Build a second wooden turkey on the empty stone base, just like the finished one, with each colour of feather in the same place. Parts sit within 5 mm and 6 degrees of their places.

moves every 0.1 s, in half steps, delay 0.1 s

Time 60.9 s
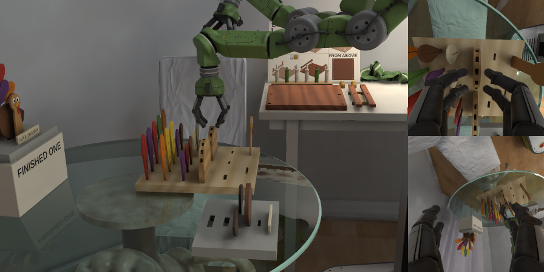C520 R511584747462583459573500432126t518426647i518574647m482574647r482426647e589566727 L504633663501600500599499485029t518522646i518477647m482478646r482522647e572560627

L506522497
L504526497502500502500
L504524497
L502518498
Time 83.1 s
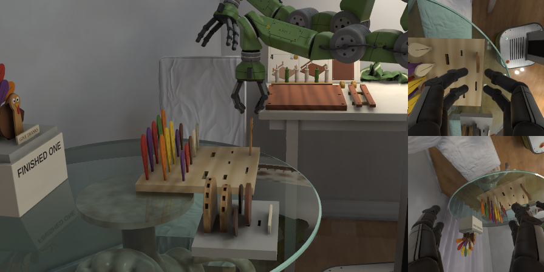C520 R511584747462583459573500432126t518426647i518574647m482574647r482426647e588566727 L535621658497600500599502484029t518522646i518478647m482478646r482522647e601567616

L506520511
L504514501
hold
hold
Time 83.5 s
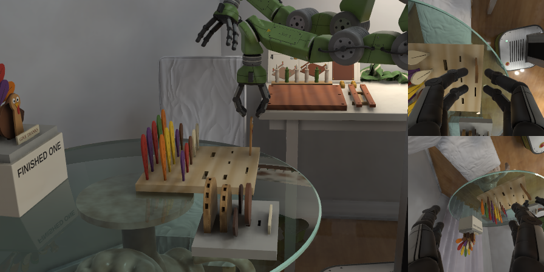C520 R511584747462583459573500432126t518426647i518574647m482574647r482426647e588566727 L536626662498600500599502484029t518522646i518478647m482478646r482522647e601569618

hold
hold
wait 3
L501506496500500502500t500495500i500504500m500504500r500496500
L504516497500498502500t500497499i500506498m500505498r500494498
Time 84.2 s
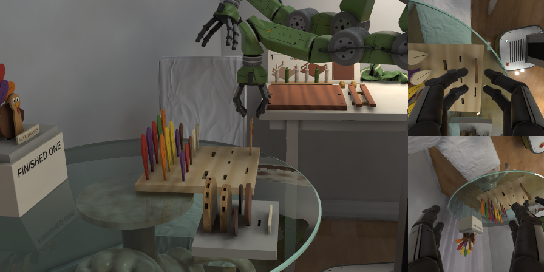C520 R511584747462583459573500432126t518426647i518574647m482574647r482426647e588566727 L536626662498600500599503484028t518522646i518478647m482478646r482522647e601569618

L504526497500498502500t500499500i500502500m500501500r500498500
L502528498t500498499i500503499m500503499r500497499
L502526498t500493498i500510497m500509497r500491497
L502518498t500501500i500501500m500500501r500500501
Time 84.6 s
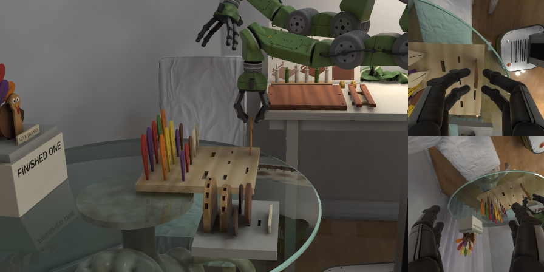C520 R511584747462583459573500432126t518426647i518574647m482574647r482426647e588566727 L536631662497600500599503485022t518519646i518482646m482481646r482518646e602571617

L502510498t500497500i500506499m500505499r500494499
Lt500502502i500495502m500496502r500504502
Lt500498500i500502499m500503499r500497499
Lt500502501i500495502m500497502r500504502
Lt500498500i500501501m500500501r500499501
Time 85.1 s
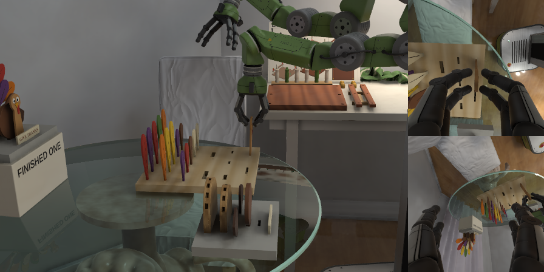C520 R511584747462583459573500432126t518426647i518574647m482574647r482426647e588566727 L536633662497600500599503485014t518516646i518486645m482485645r482514645e602572617

Lt500496501i500502501m500502501r500497501
Li500505500m500505500r500495500
Lt500495500i500505500m500505500r500495500
Lt500494500i500505500m500505500r500495500
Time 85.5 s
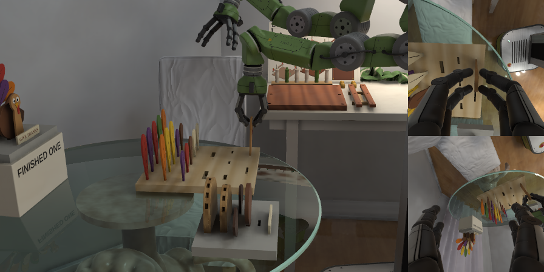C520 R511584747462583459573500432126t518426647i518574647m482574647r482426647e588566727 L536633662496600500599504485009t518513647i518488647m482487647r482512647e602572617

Lt500494500i500505500m500505500r500495500
Lt500499500i500501500m500501500r500499500
Lt500495497i500509496m500508496r500492496
Lt500490494i500516492m500515492r500484492
Lt500486493i500520490m500520490r500480490
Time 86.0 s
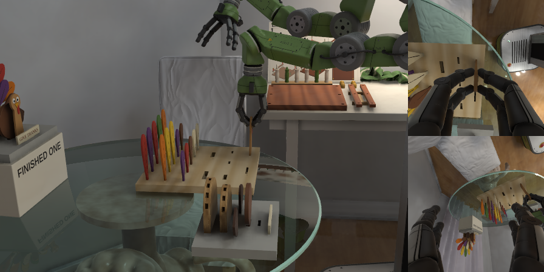C520 R511584747462583459573500432126t518426647i518574647m482574647r482426647e588566727 L536633662496600500599504485003t518509647i518490647m482490647r482509647e602572617

L502496500m500519491r500481490
L504480499
L504464497
L503454490
L501452480
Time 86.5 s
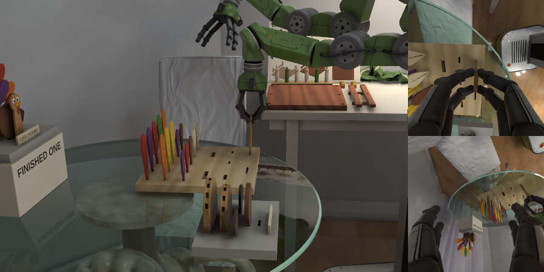C520 R511584747462583459573500432126t518426647i518574647m482574647r482426647e588566727 L536630662496600500599504485001t518508646i518491646m482491646r482508646e602571617

L498454458
L498456436
L499458413
L497460400500500498500
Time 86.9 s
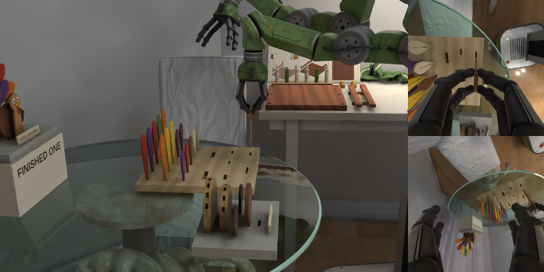C520 R511584747462583459573500432126t518426647i518574647m482574647r482426647e588566727 L536620654496600501599504485001t518508646i518491646m482491646r482508646e604567613

L496464392
L496470390
L497476387
L497478387498500498500
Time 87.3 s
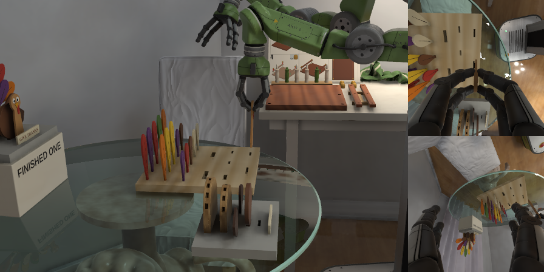C520 R511584746462583459573500432126t518426647i518574647m482574647r482426647e588566727 L535612632497600501599503485001t518508646i518491646m482491646r482508646e608566604

L495482386
L495486384498500498500
L495490386
L497492385
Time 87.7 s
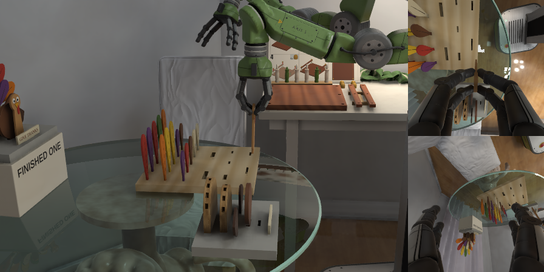C520 R511584747462583459573500432126t518426647i518574647m482574647r482426647e588566727 L534609611497600501599503485001t518508646i518491646m482491646r482508646e609568597

L497496385498500498500
L497500385
L495504386
L495508388
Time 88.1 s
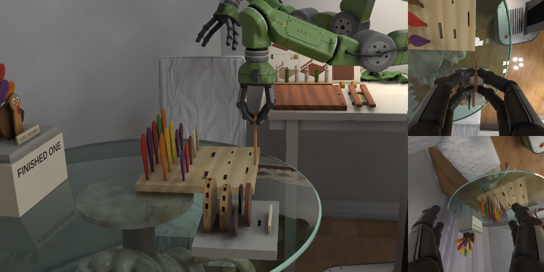C520 R511584747462583459573500432126t518426647i518574647m482574647r482426647e588566727 L533608583499600501599501485001t518508646i518491646m482491646r482508646e607568591

L495514388
L496522390498500498500
L496532394
L495542404
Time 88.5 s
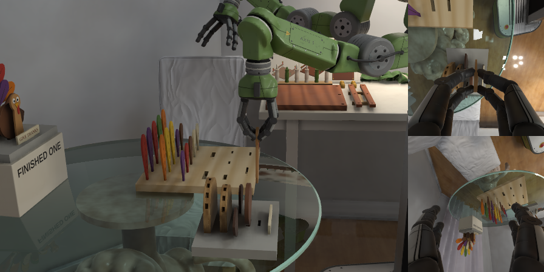C520 R511584747462583459573500432126t518426647i518574647m482574647r482426647e588566727 L532611560500600500599500485001t518508646i518491646m482491646r482508646e602569583

L499550428
L500552452
L499546476
L501536492
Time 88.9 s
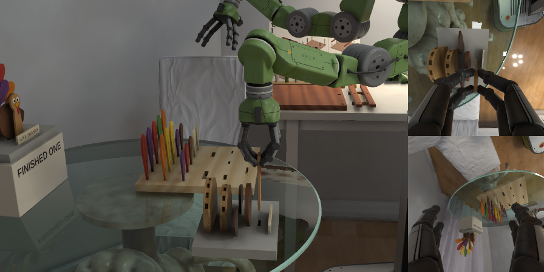C520 R511584746462583459573500432126t518426647i518574647m482574647r482426647e588566727 L531621543500600500599500485001t518508646i518491646m482491646r482508646e599574576

L502520500
hold
hold
hold
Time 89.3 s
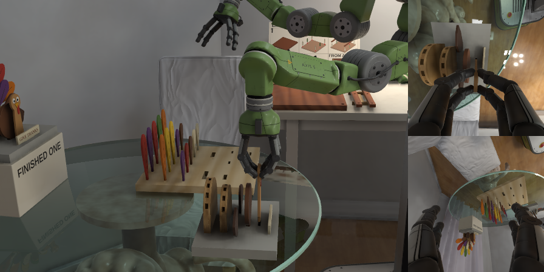C520 R511584746462583459573500432126t518426647i518574647m482574647r482426647e588566727 L531626542500600500599500485001t518508646i518491646m482491646r482508646e599577576

hold
hold
L502500502
hold
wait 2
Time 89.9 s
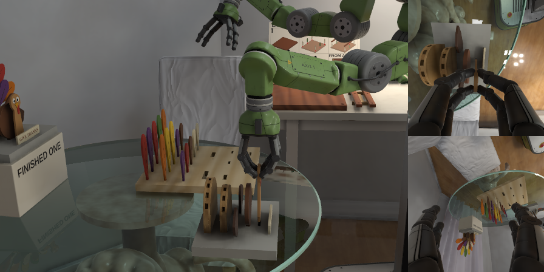C520 R511584746462583459573500432126t518426647i518574647m482574647r482426647e588566727 L531626543500600500599500485001t518508646i518491646m482491646r482508646e599577576

L502502500
L502506498502498500500
L502508498
L504510497
L504510499
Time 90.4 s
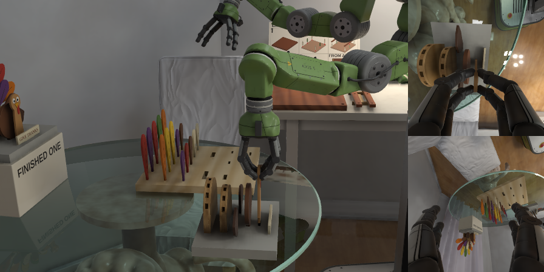C520 R511584746462583459573500432126t518426647i518574647m482574647r482426647e588566727 L531627543500600500599500486001t518508646i518491646m482491646r482508646e599577576

L502510500
L502510500
L502510500
L502510500
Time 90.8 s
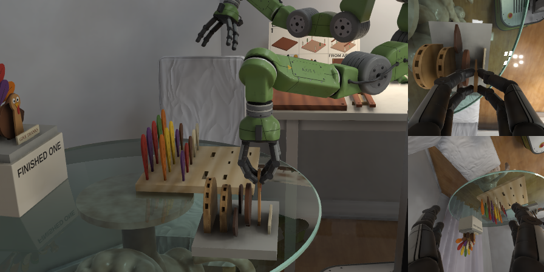C520 R511584746462583459573500432126t518426647i518574647m482574647r482426647e588566727 L531630543500600500599500486001t518508646i518491646m482491646r482508646e600578576

L502510500
L502510500
L502510500
L502506498
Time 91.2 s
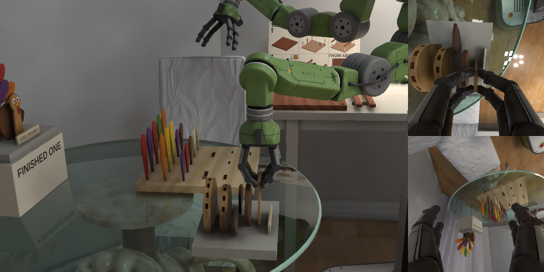C520 R511584746462583459573500432126t518426647i518574647m482574647r482426647e588566727 L531632543500600500599500486001t518508646i518491646m482491646r482508646e600579576

L502502498
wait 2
Lt500494497i500510495m500510496r500491496
L502500500t500499500i500501500m500501500r500499500
Lt500501500i500499500m500499500r500501500
Lt500501500i500499500m500498500r500501500
Lt500502500i500498500m500498500r500502500
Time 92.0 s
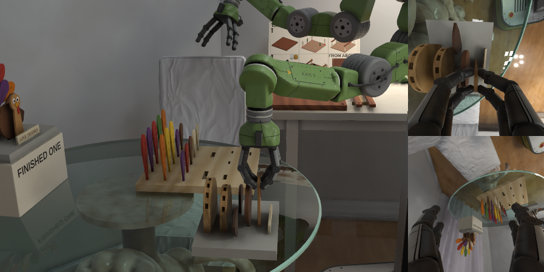C520 R511584747462583459573500432126t518426647i518574647m482574647r482426647e588566727 L531633543500600500599500486004t518509647i518490647m482489647r482509647e600580576

Lt500503500i500498500m500498500r500502500
Lt500507500i500493500m500494500r500507500
L502494498i500494500r500507500
L502480500
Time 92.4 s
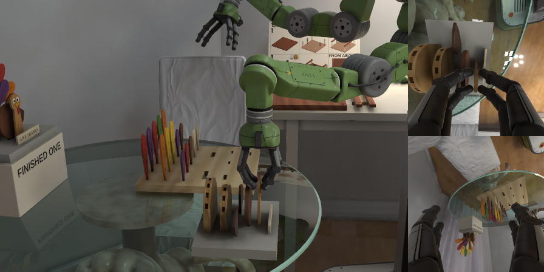C520 R511584746462583459573500432126t518426647i518574647m482574647r482426647e588566727 L531633543500600500599500486011t518514647i518487647m482486646r482512647e600580576

L502466500e496490499
L502458502e494486499
L501458508e494484501
L495468527498498500500
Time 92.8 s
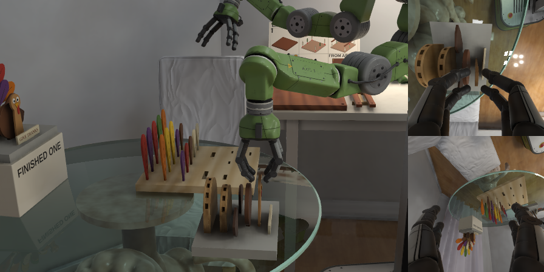C520 R511584746462583459573500432126t518426647i518574647m482574647r482426647e588566727 L531627543500600500599500486019t518517647i518482647m482482646r482518647e599578576

L490480548494496501500
L485490573490494499500
L482494591488494500500
L481498601486492502500
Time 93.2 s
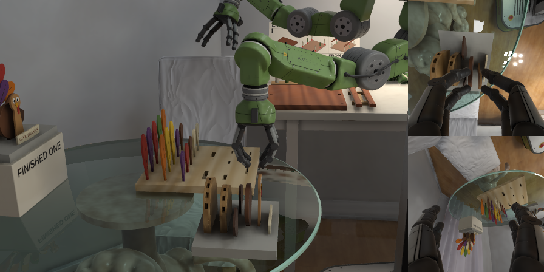C520 R511584746462583459573500432126t518426647i518574647m482574647r482426647e588566727 L529622552500600496599500488019t518517647i518482647m482482646r482518647e600576581

L481502603486492502500
L482502593488494502500
L486502577490494499500
L489500554494496501500
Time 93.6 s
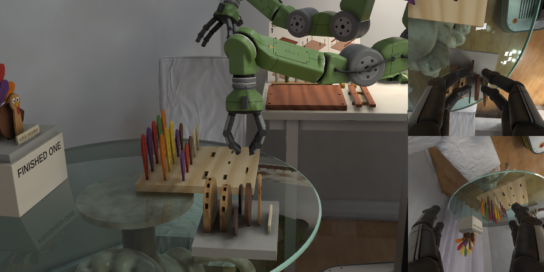C520 R511584747462583459573500432126t518426647i518574647m482574647r482426647e588566727 L524623573500599485600499494019t518517647i518482647m482482646r482518647e600576590

L493502537
L498500518500500500500
hold
hold
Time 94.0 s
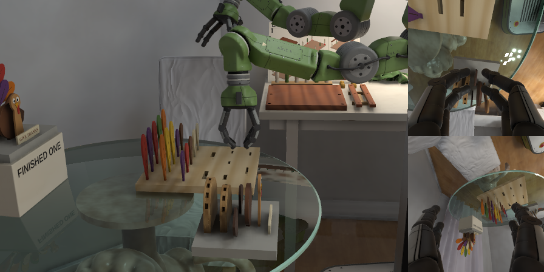C520 R511584747462583459573500432126t518426647i518574647m482574647r482426647e588566727 L522623582500598482600499496019t518517647i518482647m482482646r482518647e598575594

L502500498
hold
hold
B501501499
B506508494
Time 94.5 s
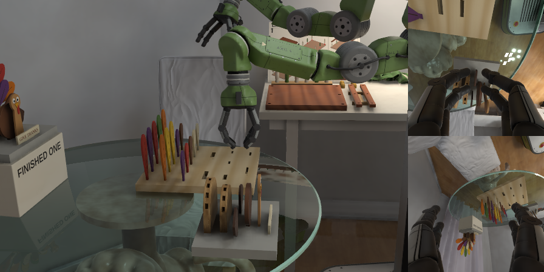C520 R511584747462583459573500432126t518426647i518574647m482574647r482426647e588566727 L522623582500598482600499496019t518517647i518482647m482482646r482518647e598575594

B513520485
B521532476
B528541469
B533548464
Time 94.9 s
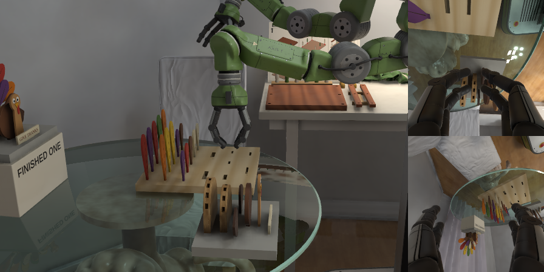C520 R511584745459582460570500428126t518426647i518574647m482574647r482426647e587566722 L514622580499598481600499490019t518517647i518482647m482482646r482518647e591575588

B535550462
B534548463
B531543467
B525536472
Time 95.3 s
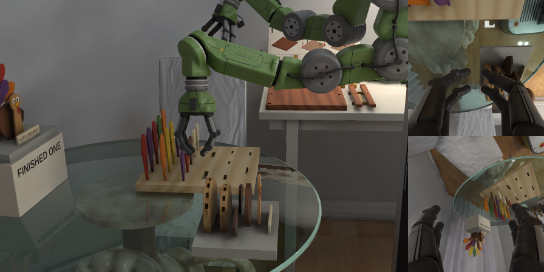C520 R508584737456583465562500422126t518426647i518574647m482574647r482426647e582566708 L495623573498598483598499481019t518517647i518482647m482482646r482518647e572575574

B517525480
B509513489
hold
hold
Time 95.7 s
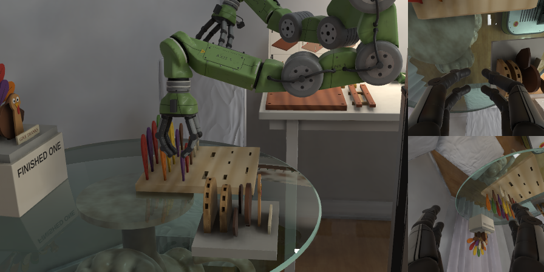C520 R507584734454583468557500418126t518426647i518574647m482574647r482426647e579566700 L483623571497598483597499475019t518517647i518482647m482482646r482518647e561575567

hold
hold
hold
hold
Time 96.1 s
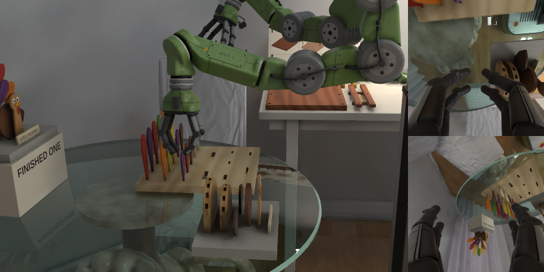C520 R508584736454582467557500418126t518426647i518574647m482574647r482426647e579566700 L484623573496598482597499475019t518517647i518482647m482482646r482518647e561575568

hold
hold
hold
L502498502
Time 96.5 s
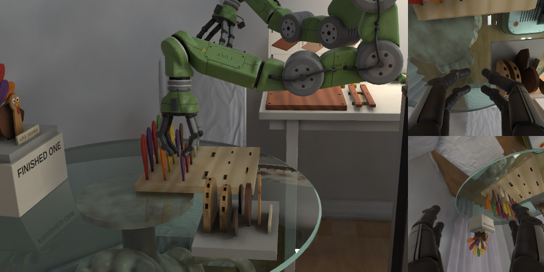C520 R507584735454583468557500418126t518426647i518574647m482574647r482426647e579566700 L483623572496598482597499475019t518517647i518482647m482482646r482518647e560575567

L502500516
L500502534498498500500
L499504557494496501500
L500506577490496503500
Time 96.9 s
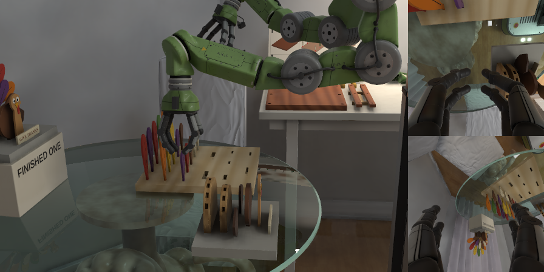C520 R508584735454583468557500418126t518426647i518574647m482574647r482426647e579566700 L483623578496598481597499476019t518517647i518482647m482482646r482518647e560574569

L503506596486494504500
L502508607487492506500
L500510607487492506500
L501514597488492504500
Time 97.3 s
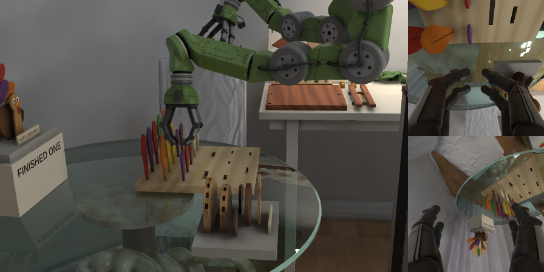C520 R508584735454583468557500418126t518426647i518574647m482574647r482426647e579566700 L483625595495596472598499480019t518517647i518482647m482482646r482518647e556571579

L502518574492494503500
L501522552494498503500
L502526528i500501500
L501526510
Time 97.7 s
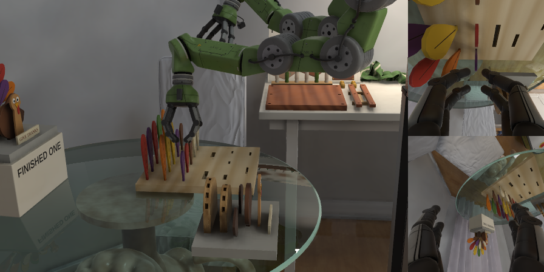C520 R507584735454583468557500418126t518426647i518574647m482574647r482426647e579566700 L483630613495593464599500484019t518517647i518482647m482482646r482518647e550567591

L502516500
L502504498
hold
hold
hold
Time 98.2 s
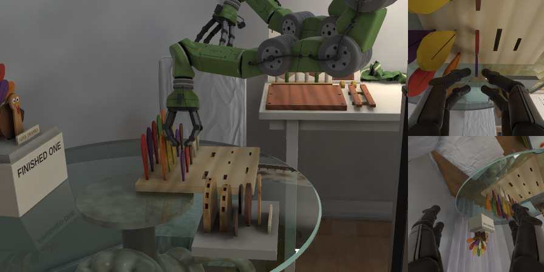C520 R508584735454583468557500418126t518426647i518574647m482574647r482426647e579566700 L483633614494593464599500484018t518517647i518483647m482482646r482518647e550568592

hold
L501498496
hold
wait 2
L503510492500498500500
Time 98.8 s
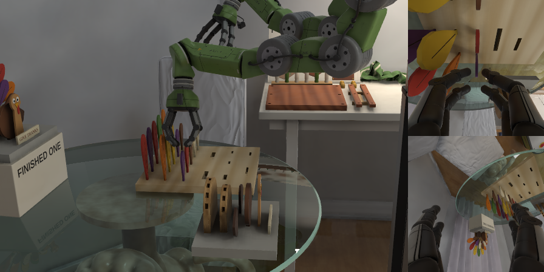C520 R508584735454583468557500418126t518426647i518574647m482574647r482426647e579566700 L483633614494593465599500484018t518517647i518483647m482482646r482518647e550569592

L503524490500496500500
Re498498502 L503536492e498520498
L501540496
L501536496
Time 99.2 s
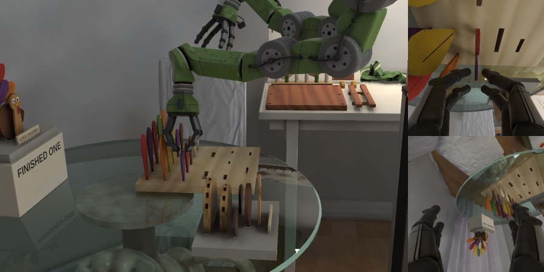C520 R508584735454583468557500418126t518426647i518574647m482574647r482426647e579566700 L483637613495593464599500486018t518517647i518483647m482482646r482518647e550571592

L502524498
L504514497
hold
hold
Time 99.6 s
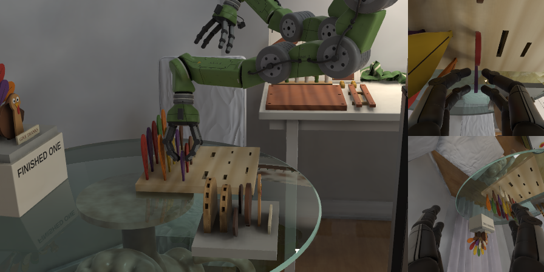C520 R508584735454583468557500418126t518426647i518574647m482574647r482426647e579566700 L483643613495593464599500485018t518517647i518483647m482482646r482518647e549573592

hold
Lt500495500i500505500m500505500r500495500
hold
Lt500495500i500505500m500505500r500495500
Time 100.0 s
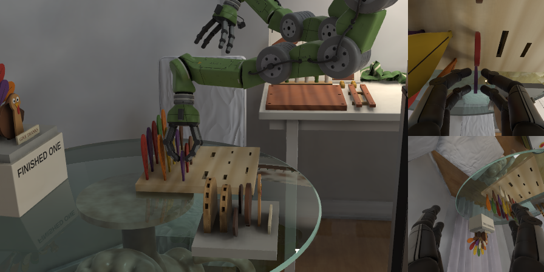C520 R508584735454583468557500418126t518426647i518574647m482574647r482426647e579566700 L483643613495593464599500485016t518516647i518484647m482483647r482517647e549573592

Lt500495500i500505500m500505500r500495500
L502498498t500495500i500505500m500505500r500495500
Lt500495500i500505500m500505500r500494500
Lt501500500i500501500m500505500r500494500
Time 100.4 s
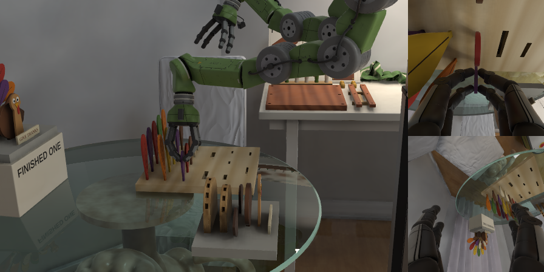C520 R508584735454583468557500418126t518426647i518574647m482574647r482426647e579566700 L483643613495593464599500485004t518509647i518490647m482490647r482510647e549573592

Lt500496498i500507497m500505497r500494497
Lt500491495i500514493m500513493r500488493
Lt500486493i500520490m500519490r500481490
L502490498t500486493i500520490m500519490r500481490
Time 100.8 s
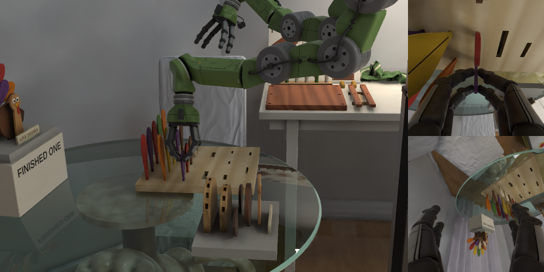C520 R508584735454583468557500418126t518426647i518574647m482574647r482426647e579566700 L483643613495593464599500485002t518509647i518491647m482491646r482508647e549573592

L502472498
L499456496
L497442490
L491434477504500499500
